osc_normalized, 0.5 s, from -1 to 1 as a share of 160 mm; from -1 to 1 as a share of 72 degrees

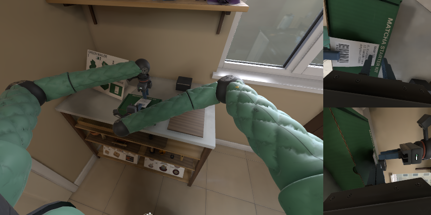R 689 229 122, 97 -13 -22, 22 -3 97, 0. L 792 216 123, 6 -1 -100, 99 -13 6, 28. Base. Camera 147 17 670, 70 10 -70, 15 -99 0

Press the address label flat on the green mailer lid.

[0.001, 0.000, -0.083, 0.000, 0.000, 0.000, 1.00, -0.001, -0.001, -0.130, 0.000, 0.000, 0.000, 0.50, 0.000, 0.000, 0.000]
